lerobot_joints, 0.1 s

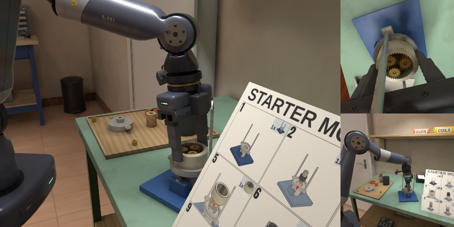R joints 7 32 74 -4 68 33, 564 -75 103, 11 -8 -99, 62 79 1, 67. Torso joints 423. Camera 577 -656 394, -9 93 -35, 100 9 -1
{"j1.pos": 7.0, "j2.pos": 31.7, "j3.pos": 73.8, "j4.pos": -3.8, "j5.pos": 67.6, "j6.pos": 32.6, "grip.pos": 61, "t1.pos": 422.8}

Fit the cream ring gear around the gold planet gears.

{"j1.pos": 6.9, "j2.pos": 31.8, "j3.pos": 73.9, "j4.pos": -3.9, "j5.pos": 67.6, "j6.pos": 32.6, "grip.pos": 70, "t1.pos": 422.9}
